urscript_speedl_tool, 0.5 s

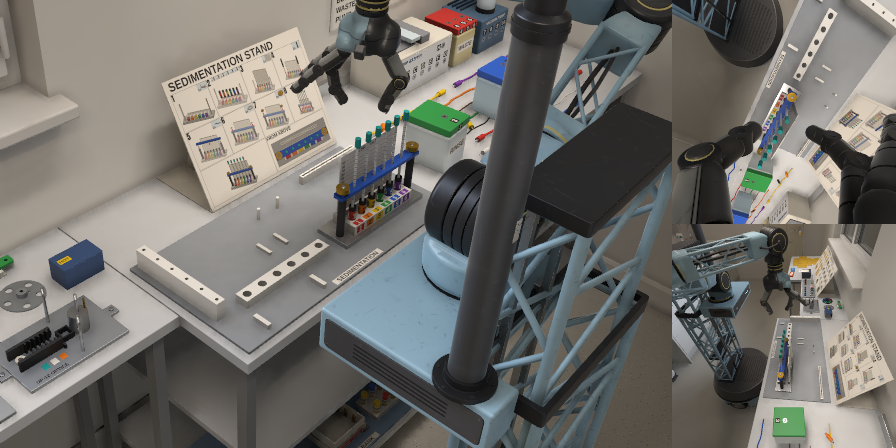R 100 814 1471, -1 100 0, -96 0 27, 59, tips 0 -42 175, 30 124 157, 0 40 178, -30 125 157. Camera 1952, 4 60 80, 100 -6 0

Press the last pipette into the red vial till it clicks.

speedl(in_tool([0.004, -0.001, -0.006, 0.00, 0.00, 0.00]), a=5)
rq_move(156)
set_thumb([0.000, 0.000, 0.000])
set_index([0.000, 0.000, 0.000])
set_middle([0.000, 0.000, 0.000])
set_ring([0.000, 0.000, 0.000])
